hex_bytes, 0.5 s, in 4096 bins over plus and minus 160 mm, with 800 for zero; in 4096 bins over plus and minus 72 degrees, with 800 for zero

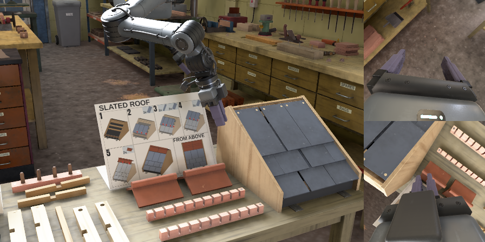R 129 440 1207, 35 94 3, -34 16 -93, 16. L 63 531 2349, 66 74 -12, -44 25 -86, 94. Base. Camera 671, 0 35 94, 100 -1 0

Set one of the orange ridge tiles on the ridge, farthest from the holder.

6488DF8EC79E81D5CDD44800800800800800800000800800800
